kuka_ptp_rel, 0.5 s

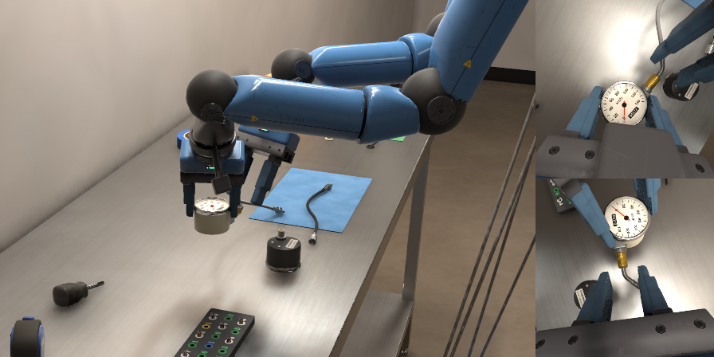R joints -41 25 65 17 -62 138, 500 228 118, 19 50 -84, 97 -21 9, 36. L joints 22 16 81 23 -98 -90, 532 303 120, 13 -37 -92, -95 -32 0, 59. Torso joints 845. Camera 82 1539 665, 26 -90 -35, -96 -29 4

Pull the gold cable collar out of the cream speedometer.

R: PTP_REL {A1 -1.06, A2 3.76, A3 -9.15, A4 0.97, A5 5.44, A6 -1.39}
L: PTP_REL {A1 -0.06, A2 -0.13, A3 0.28, A4 -0.02, A5 -0.08, A6 0.10}
L: GRIP(48.9)
